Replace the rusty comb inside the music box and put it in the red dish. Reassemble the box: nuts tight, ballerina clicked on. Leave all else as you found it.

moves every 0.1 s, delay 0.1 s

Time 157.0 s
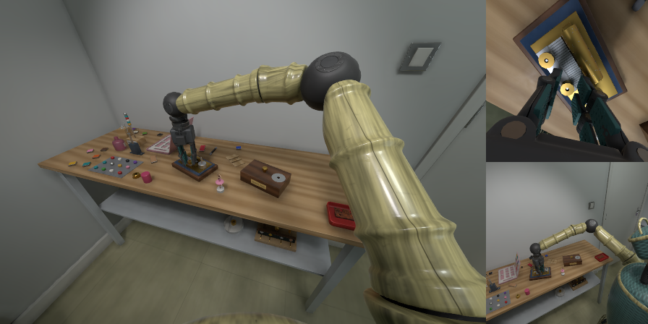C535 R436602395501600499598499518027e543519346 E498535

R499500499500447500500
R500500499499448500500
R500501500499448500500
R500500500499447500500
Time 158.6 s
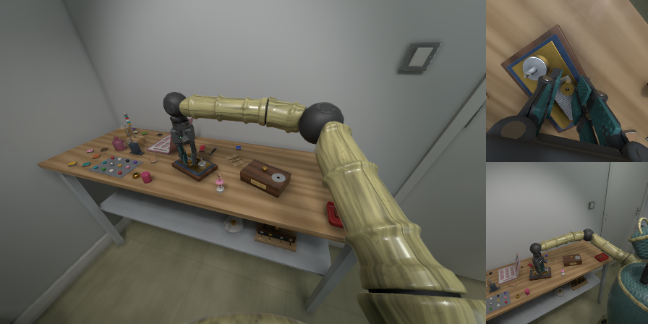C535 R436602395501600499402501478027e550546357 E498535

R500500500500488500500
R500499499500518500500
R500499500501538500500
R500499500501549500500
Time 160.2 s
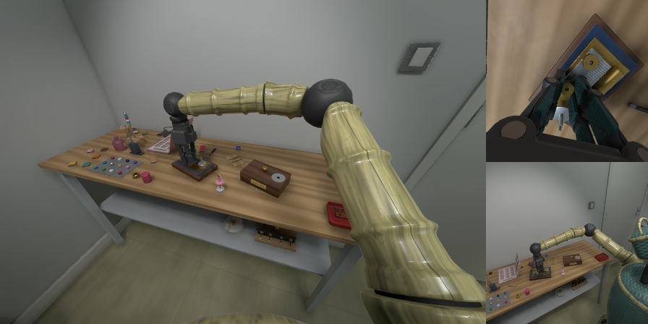C535 R436602395501600499533501595017e547530351 E498535

R499499500501553499500
R499499500501554499500
R499499500501555499500
R499499500501555499500
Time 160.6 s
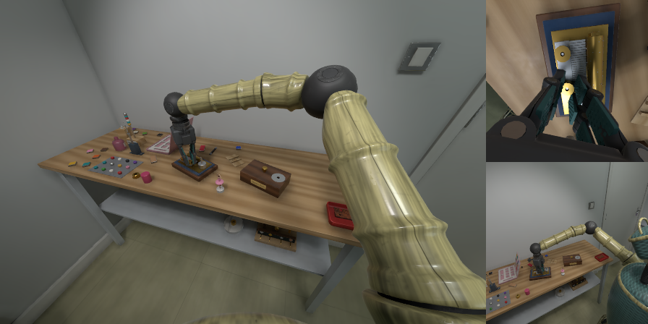C535 R436602395500600499590500543017e544522348 E498535

R500499500501555499500
R500499500501555499500
R500499500501555499500
R499499500501555499500
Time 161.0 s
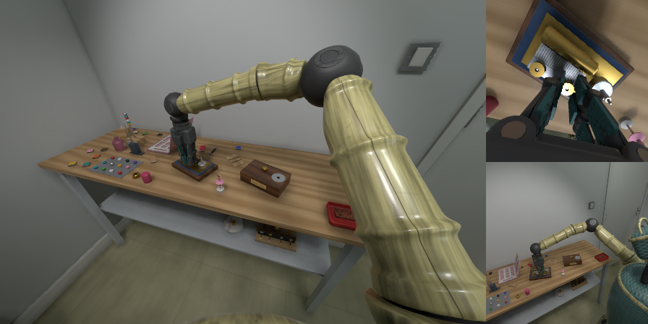C535 R436602395500600499592500462017e540514343 E498535

R499499500501555499500e480477482
R499499500501556499500
R500499500501543499500
R500499500500521499500
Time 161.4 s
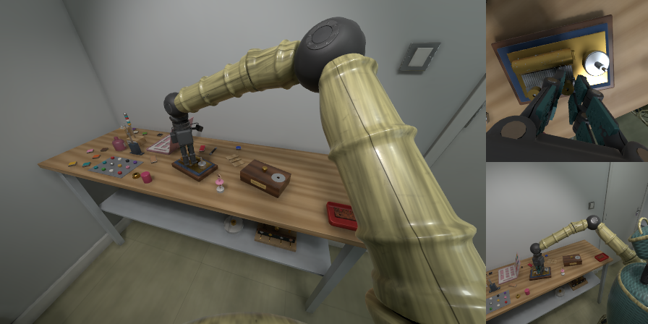C535 R436602395500600499534499406017e533505335 E498535

hold
R500499500500500500500
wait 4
R500498500
hold
hold
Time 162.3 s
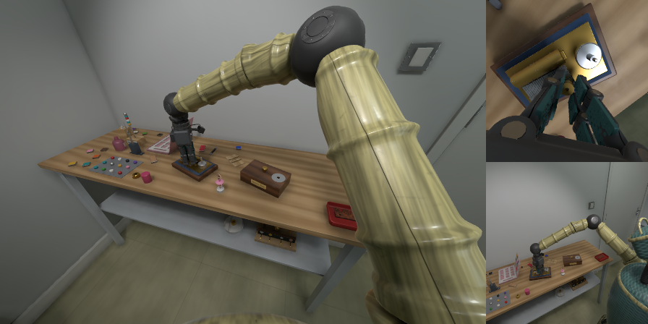C535 R436602395501600499516499401017e531503334 E498535

R500498500500488500510
R500498500500475500509
R500498499500461500500
R500500499500450500500
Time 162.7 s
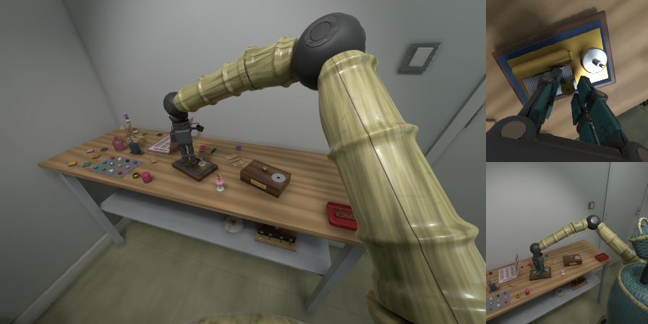C535 R436602395501600500540499409026e533505335 E498535

R500501500499446500500
R500501500499445500500
R500500500499445500500
R500500499499445500500e510518512
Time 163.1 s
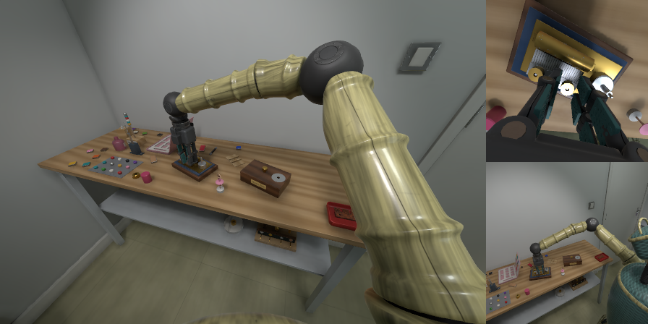C535 R436602395501600500594499467026e540513342 E498535

R500500500499445500500
R500500500500445501500
R500501500500446501500
R500501500499447500500
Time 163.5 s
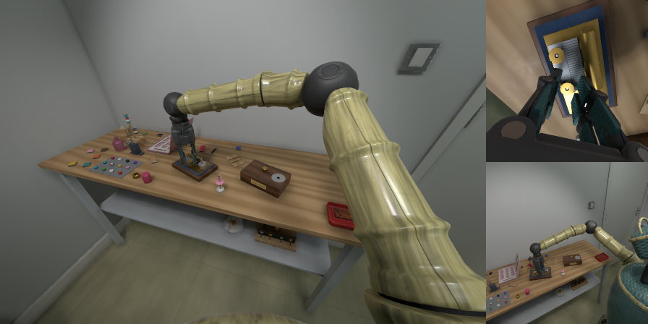C535 R436602395500600500588500547026e544522347 E498535

R499500500499448500500
R499500500500448500500
R500500499500447500500
R500500499499447500500
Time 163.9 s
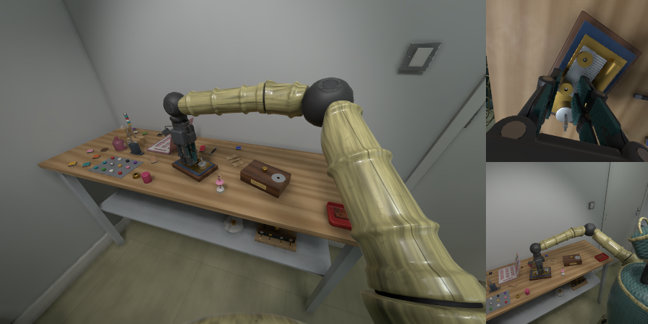C535 R436602395501600500529500596026e547530351 E498535

R500500500499448500500
R500500500499448500500
R500500500499448500500
R500500500500448500500
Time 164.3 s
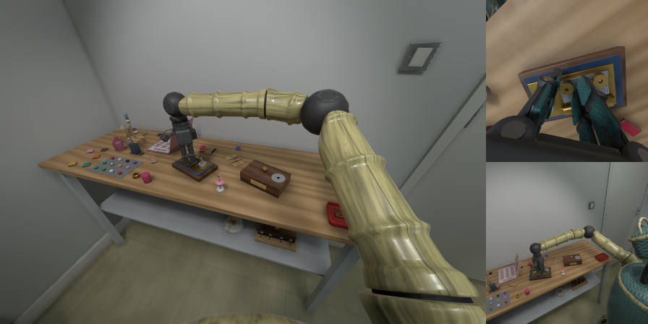C535 R436602395501600499452501588026e549537354 E498535

R500500500500447501500
R500500499499447500500
R500500500499448500500
R499501500500448500500
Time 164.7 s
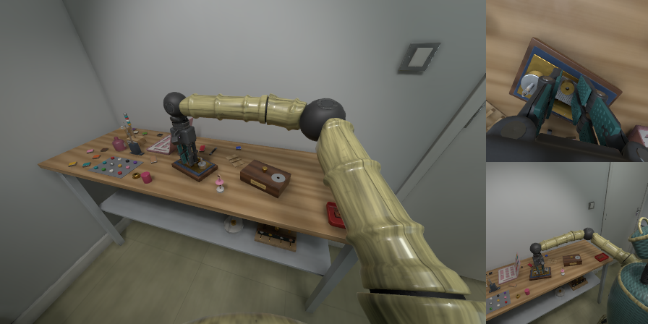C535 R436602395501600499404501527026e550543356 E498535

R500500500500447500500
R499500499499447500500
R499500499499458500486
R500500500500488500500
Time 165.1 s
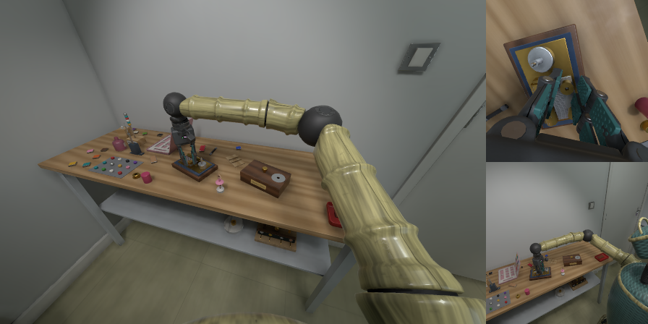C535 R436602395501600499412501452026e550548358 E498535

R500499500501518500500
R500500500501539500500
R500500500500549500500
R500500500500552500500
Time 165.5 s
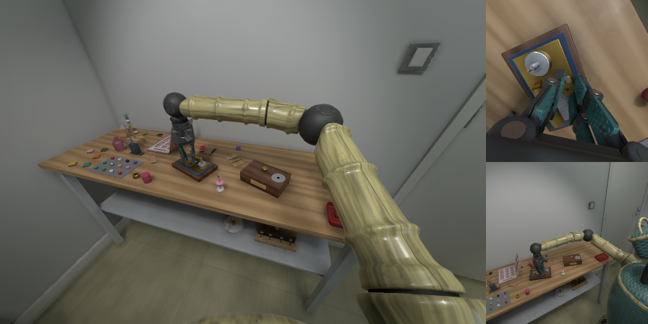C535 R436602395501600500402501482017e550547357 E498535

R500500500501553499500
R500500500501553499500
R500500500501552500500
R500500500501552500500
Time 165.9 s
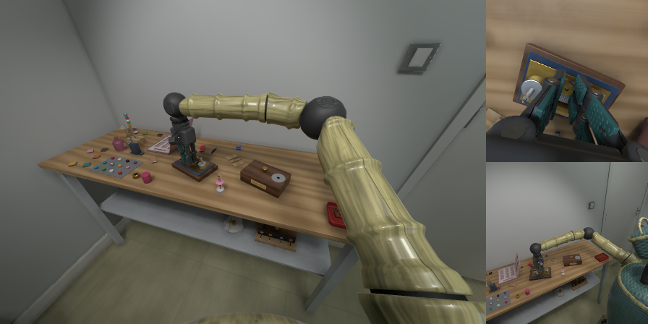C535 R436602395501600499418501557017e550541356 E498535

R500500500500553499500
R500500500500553499500
R500500500501553500500
R500499500501552500500
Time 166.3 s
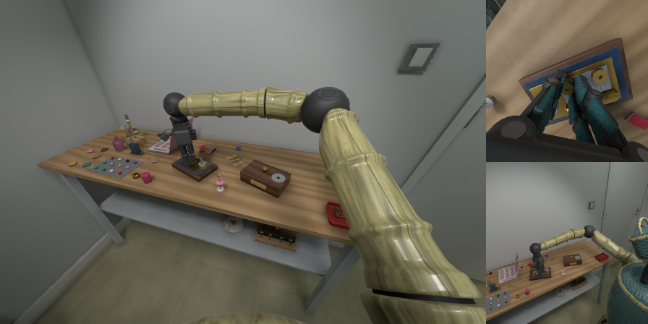C535 R436602395501600499484501599017e548535354 E498535

R500499500501552499500
R500499500501553499500
R500499500501553499500
R500499500501540500500
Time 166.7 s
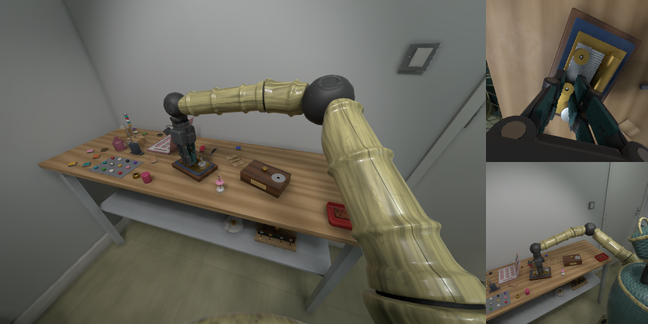C535 R436602395501600499559500581017e547528351 E498535

R500499500501519500500
R500499500500505500500
hold
hold
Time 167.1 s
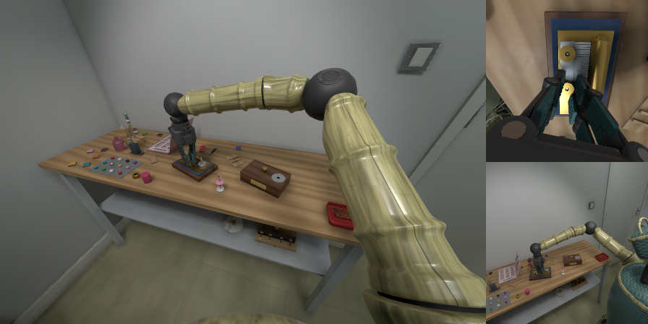C535 R436602395500600499578500562017e546525349 E498535

R500499500500510500500
R500499500500521499500
R500499500501525499500
R500499500501525500500
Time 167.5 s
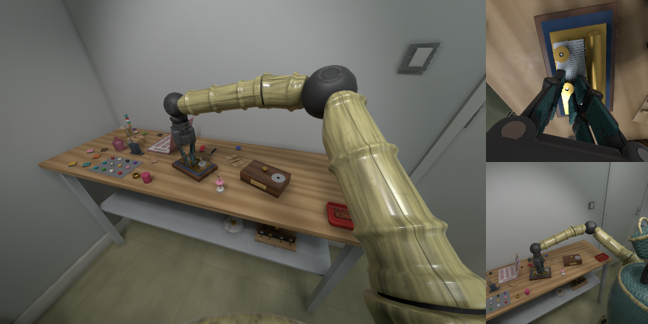C535 R436602395501600499589500545017e545524348 E498535

R500499500501525500500
R500499500500525500500
R500499500500524500500
R500499500500524499500
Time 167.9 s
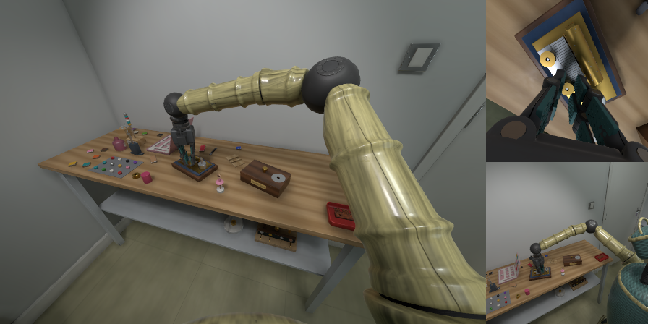C535 R436602395500600499600500509017e544520346 E498535

R500499500501525499500
R500499500501525500500
R500499500500525500500
R500499500500525500500
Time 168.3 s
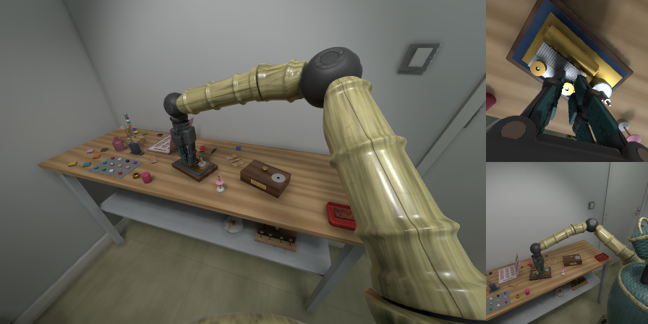C535 R436602395500600499596499471017e542516344 E498535

R500499500501524499500
R500499500501524499500
R500499500500525500500
R500499500500524500500
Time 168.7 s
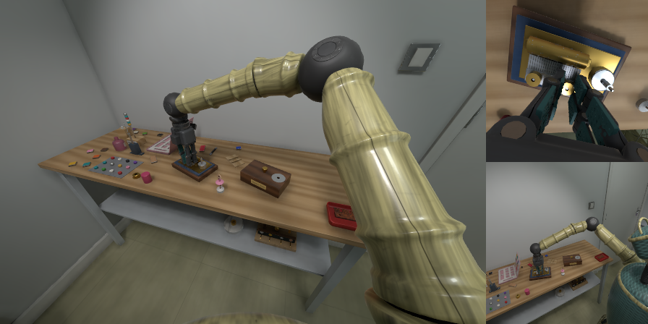C535 R436602395501600500579499439017e539512341 E498535

R500500500500498500500
hold
hold
hold
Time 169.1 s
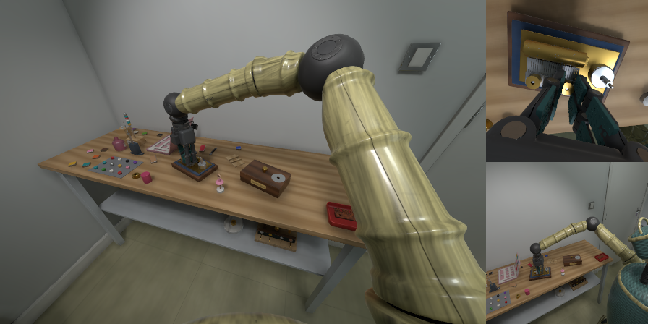C535 R436602394500600499577499436017e538511340 E498535

hold
R500500500500501500490
R500500500500503500500
R500500500500504500500
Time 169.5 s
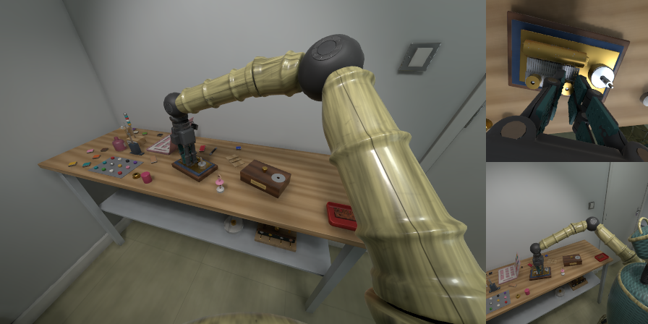C535 R436602395500600499576499435016e538511341 E498535

R500500500500504500500
hold
hold
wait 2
R500500500500501500513
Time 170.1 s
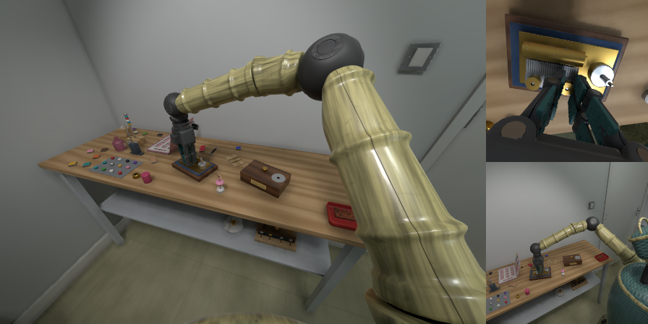C535 R436602395500600499574499433016e538511340 E498535

hold
hold
hold
hold
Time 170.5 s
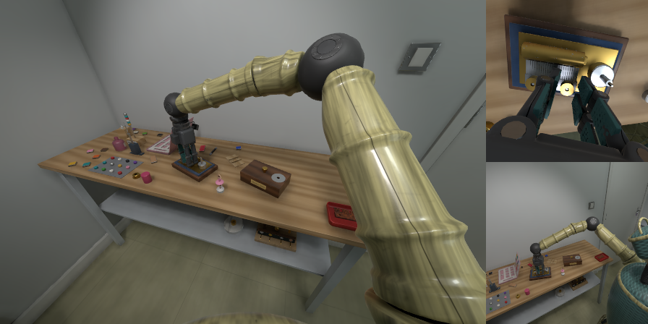C535 R436602395500600499574499432029e538511340 E498535

hold
R500487500501498499500
R501473499502496498503
R504462498504492497500
R511462497506487496504
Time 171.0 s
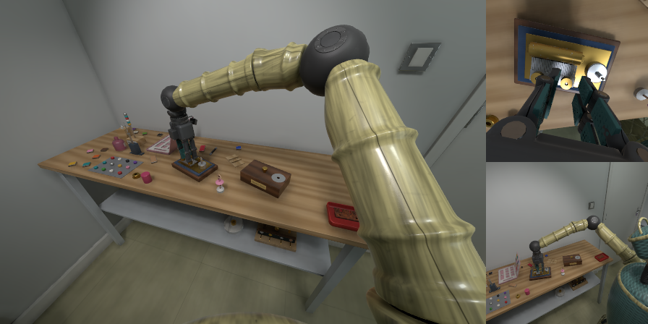C535 R436596395502600501575499434030e538508338 E498535

R526473495507484495500
R542487491508484495500
R551496490508485495500
R553498489508485496504
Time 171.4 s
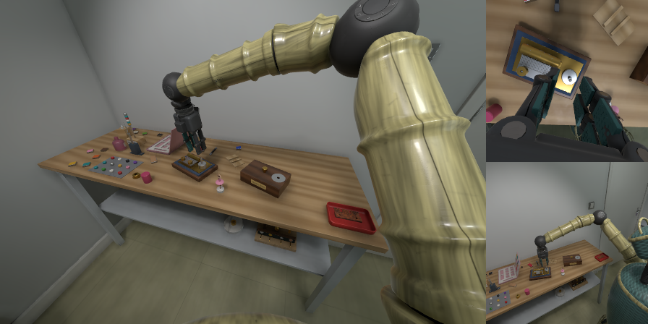C535 R450585392507599514589500455034e548499332 E498535

R553499489508484496500
R554500489508484497500
R554500489508485497500
R553500488509485498503
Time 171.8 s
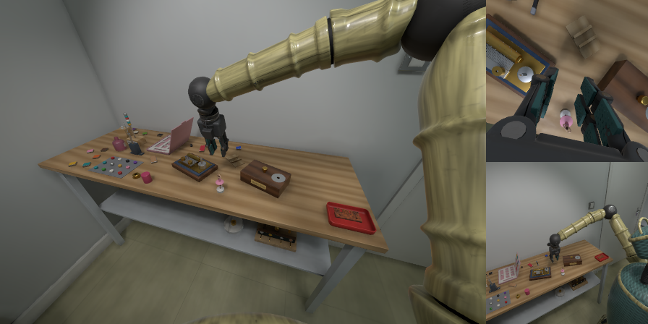C535 R474585387507596529597500477038e571492324 E498535

R552500488509484498500
R553500489508484499500
R553499489508485500500
R552500489509485500504
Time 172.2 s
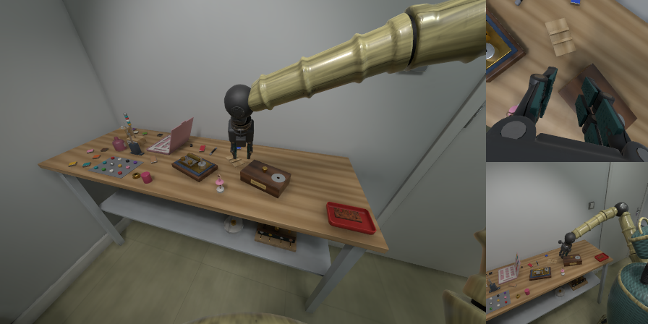C535 R497585383499591542600500501041e597490313 E498535

R547504490509485500500
R540510492508485501500
R525516495506488501500
R511518497505492501500
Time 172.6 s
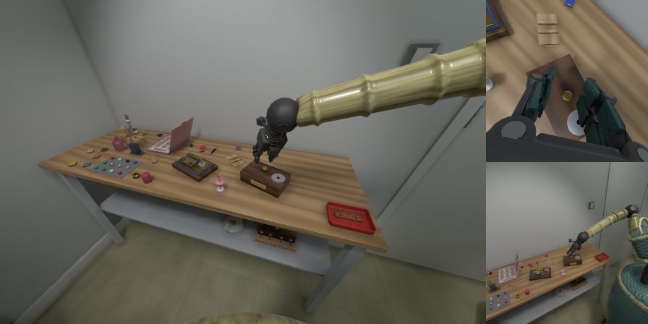C535 R514587379489585552598500521045e624499300 E498535

R501512499502496500500
hold
R500499500500500500500
R500500500
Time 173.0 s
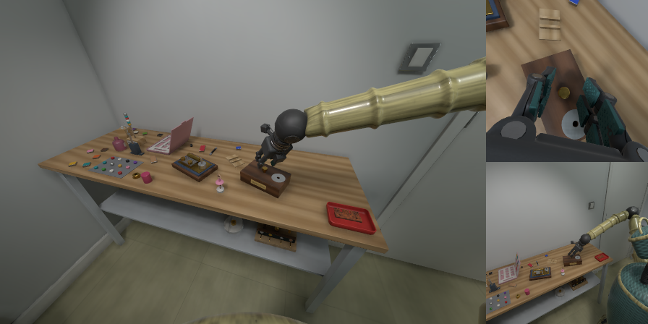C535 R517591378484583554596500529045e630503300 E498535

hold
R499500500
hold
hold
R499500501
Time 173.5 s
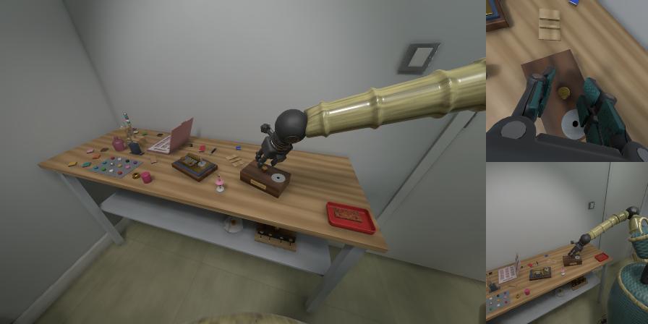C535 R517592378484582554596500529045e630503299 E498535

hold
hold
hold
R499509504500500500496
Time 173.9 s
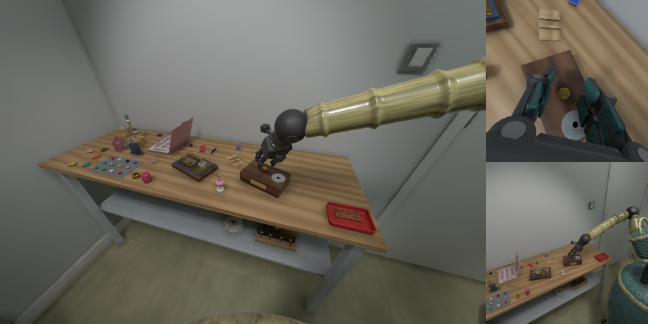C535 R517592378484582554596500529045e630503300 E498535

R497518508500500500493
R497520508
R499515505
R500507502
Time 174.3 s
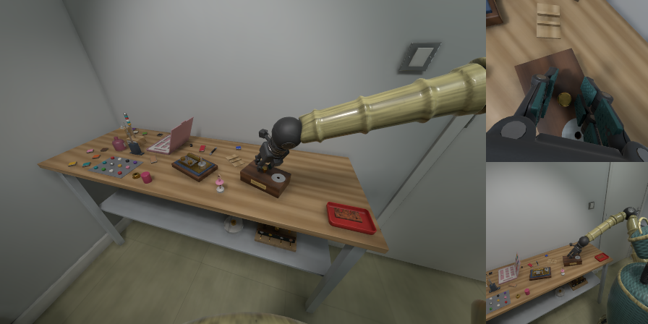C535 R516598381484583554596500529038e628505304 E498535

hold
R499500500
R499500500500500500474
hold
hold
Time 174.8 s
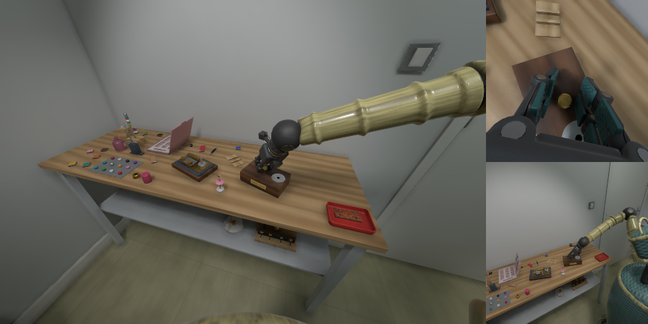C535 R516600382484582554596500529038e627505305 E498535

hold
hold
hold
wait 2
R500487499
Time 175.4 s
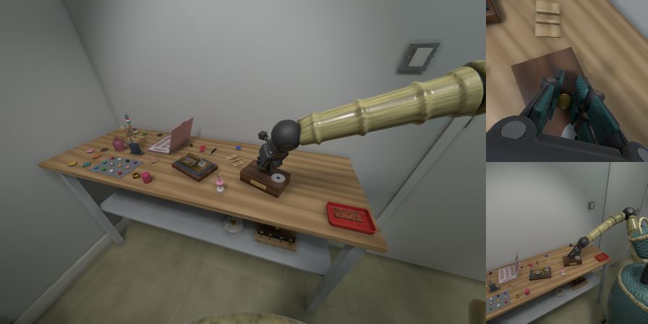C535 R516600382484582554596500529020e627505305 E498535

R500473499
R498458500
R494453502
R480460508e484485500
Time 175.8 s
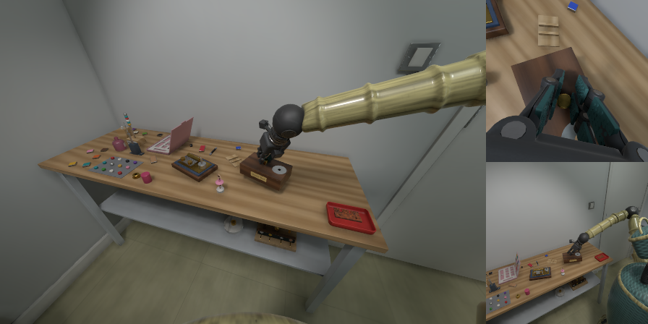C535 R516587382483582554596500529020e628502301 E498535

R466472515e469485515
R455485520e458485523
R452493520e454488526
R452497520e453492527
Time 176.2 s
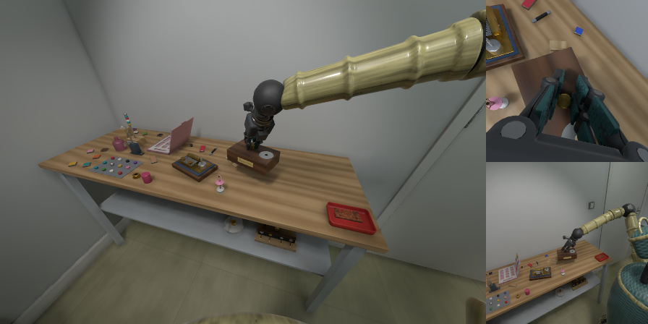C535 R501576388484583554596500529020e616496305 E498535

R451497521
R451498521
R451497521
R452497521
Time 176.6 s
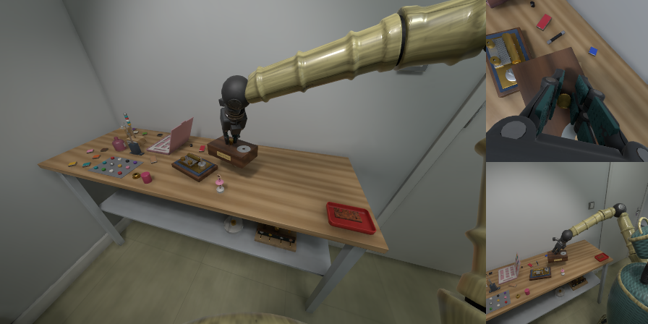C535 R479575397484583554596500529020e596493316 E498535

R455497520
R464497516
R475498511
R487499506
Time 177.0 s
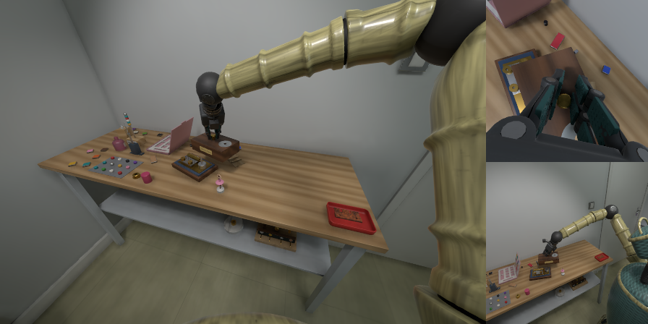C535 R462574405484583554596500529020e578493324 E498535

hold
hold
hold
hold
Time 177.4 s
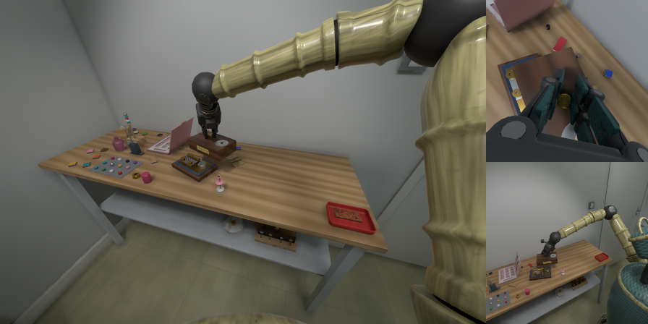C535 R460574406484582554596500529020e574494325 E498535

hold
hold
R501500499
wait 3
R488500499
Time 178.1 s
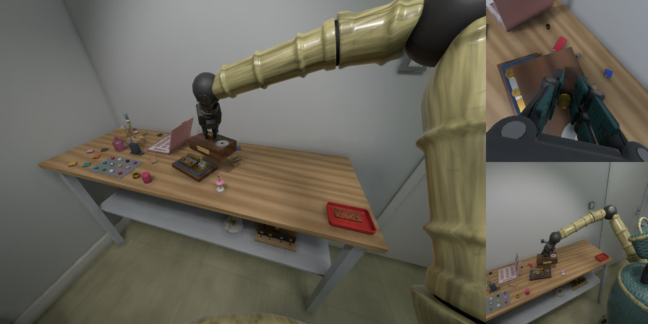C535 R460574406484582554596500529020e574494325 E498535

R476500498
R464501498500500499500
R459501497
R460503497
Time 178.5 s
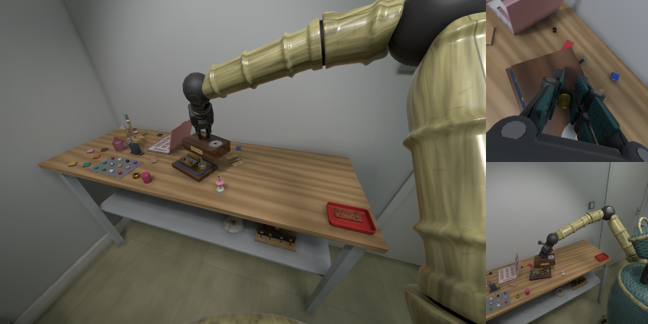C535 R451575405484583554596500529020e566494327 E498535

R465506497
R478513498
R492520499
R500523500
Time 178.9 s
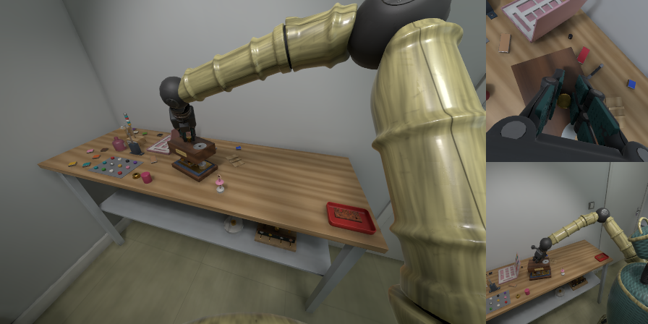C535 R437578404484583554596499529020e553495329 E498535

R501522500
R500519500
R500515499
R500509499
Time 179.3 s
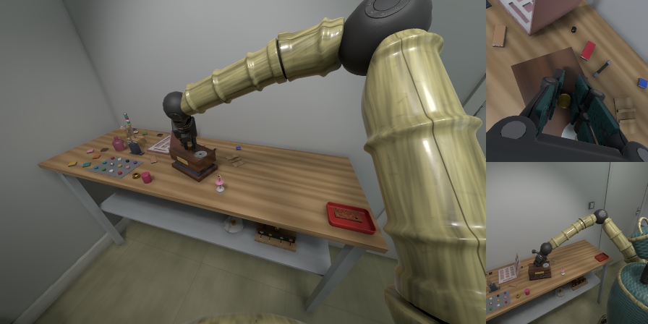C535 R436588404484583554596500529020e551498332 E498535

hold
hold
hold
R501500500
R500502500
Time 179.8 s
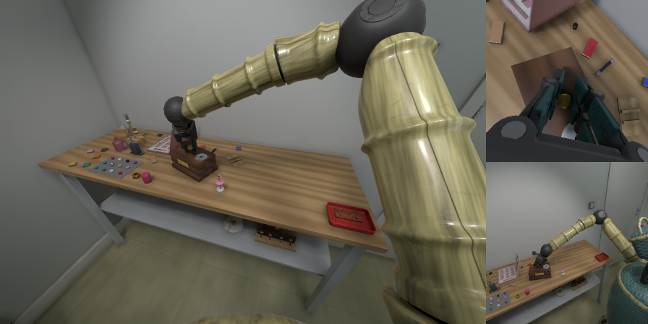C535 R436590404484583554596500529020e550499332 E498535

R500504500
R500504500
R500504500
R500504499
